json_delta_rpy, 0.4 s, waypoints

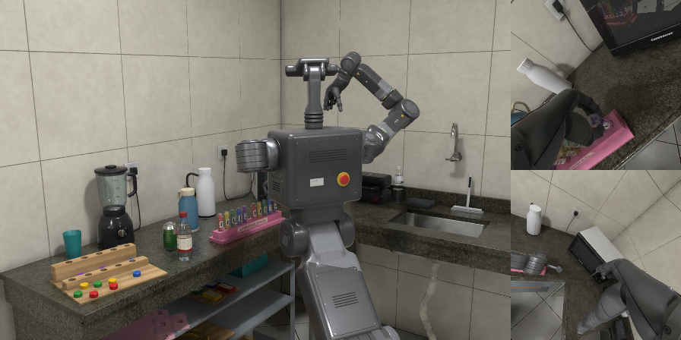R 392 -330 539, 0 0 -100, 100 0 0, 96, tips 15 -12 123, 21 106 124, 4 106 125, -13 107 122, -28 104 102. L 572 -128 103, 0 0 -100, -94 -34 0, 13, tips 15 -33 124, 24 -61 125, 6 -61 125, -10 -42 56, -22 -42 51. Base. Camera -1383 804 681, 90 -39 -19, -40 -92 -1

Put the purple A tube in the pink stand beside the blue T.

{"right": {"position": {"x": -0.2, "y": 0.0, "z": 0.1}, "rotation": {"roll": -0.1, "pitch": -0.1, "yaw": 0.0}}, "left": {"position": {"x": 0.3, "y": -0.4, "z": -1.9}, "grip": 0.01, "thumb": {"thumb_x": 0.0, "thumb_y": -1.0, "thumb_z": 0.0}, "index": {"index_x": 0.0, "index_y": 1.0, "index_z": 0.0}, "middle": {"middle_x": 0.0, "middle_y": 1.0, "middle_z": 0.0}, "ring": {"ring_x": -0.2, "ring_y": -0.2, "ring_z": -0.3}, "little": {"little_x": 0.4, "little_y": -0.1, "little_z": 0.1}}, "base": {"forward": -0.1, "left": 0.1, "turn_left": 0.0}}
